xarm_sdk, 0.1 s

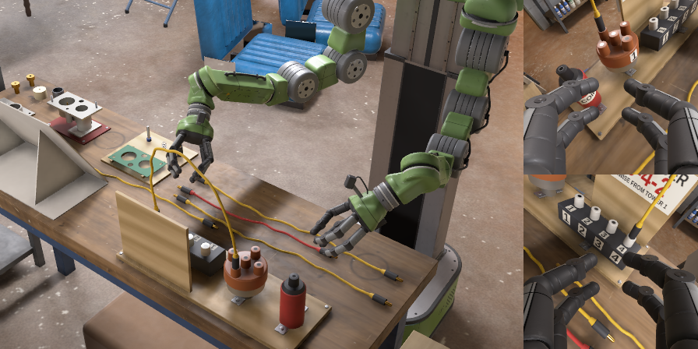R 710 -270 127, 77 36 -53, 57 -76 32, 26, tips 19 -21 146, 18 21 147, -18 21 146, -18 -22 147. L 745 148 153, 67 -51 -55, -71 -64 -27, 26, tips 18 21 147, 18 -21 147, -18 -21 147, -18 21 146. Base. Camera 1765 708 1192, -65 -46 -60, -59 81 1
right.set_servo_cartesian([709.6, -269.9, 126.8, 149.0, -52.2, 62.4])
right.set_gripper_position(175)
right.move_thumb(18.6, -21.2, 146.3)
right.move_index(18.4, 20.7, 147.0)
right.move_middle(-18.4, 20.8, 146.4)
right.move_ring(-18.4, -21.5, 146.6)
left.set_servo_cartesian([744.9, 147.9, 153.5, -153.3, -52.2, -69.6])
left.set_gripper_position(174)
left.move_thumb(18.4, 21.1, 146.5)
left.move_index(18.4, -20.8, 146.5)
left.move_middle(-18.4, -20.9, 146.8)
left.move_ring(-18.4, 21.1, 146.5)
base.move(0.0, 0.0, 0.0)

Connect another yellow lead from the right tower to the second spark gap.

right.set_servo_cartesian([697.2, -278.3, 124.3, 156.5, -37.5, 67.1])
right.set_gripper_position(177)
right.move_thumb(18.6, -21.7, 146.7)
right.move_index(18.4, 20.7, 147.1)
right.move_middle(-18.4, 20.9, 146.4)
left.set_servo_cartesian([724.8, 182.9, 143.1, -159.7, -37.8, -73.6])
left.set_gripper_position(176)
left.move_thumb(18.4, 21.6, 146.6)
left.move_index(18.4, -21.6, 146.8)
left.move_middle(-18.4, -21.1, 146.8)
left.move_ring(-18.4, 21.7, 146.9)
base.move(-0.1, 0.0, 0.0)
